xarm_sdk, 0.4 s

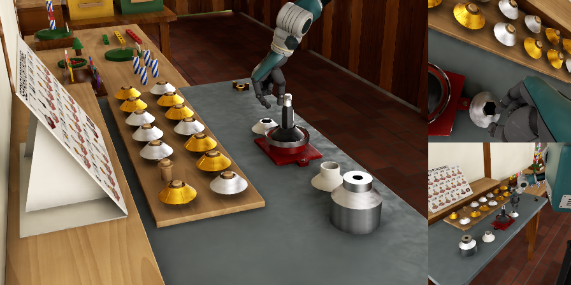R 220 -466 78, -17 19 -97, 61 -75 -25, 7, tips 15 31 125, 15 63 125, 6 44 74, -10 41 66, -22 39 59. Base. Camera 1335 397 615, -65 -63 -42, -68 73 -4
arm.set_servo_cartesian([219.8, -466.0, 78.3, -165.4, 0.8, 39.0])
arm.set_gripper_position(61)
arm.move_thumb(15.1, 31.3, 124.6)
arm.move_index(15.2, 62.7, 125.4)
arm.move_middle(6.3, 43.7, 74.1)
arm.move_ring(-9.6, 40.5, 65.5)
arm.move_little(-21.5, 39.4, 59.3)
base.move(0.0, 0.0, 0.0)

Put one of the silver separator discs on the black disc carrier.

arm.set_servo_cartesian([220.0, -466.3, 57.4, -165.4, 0.2, 37.6])
arm.move_thumb(15.0, 30.8, 124.6)
arm.move_index(14.8, 62.7, 125.3)
arm.move_middle(6.3, 43.7, 73.7)
arm.move_ring(-9.7, 40.5, 65.0)
arm.move_little(-21.4, 39.4, 59.4)
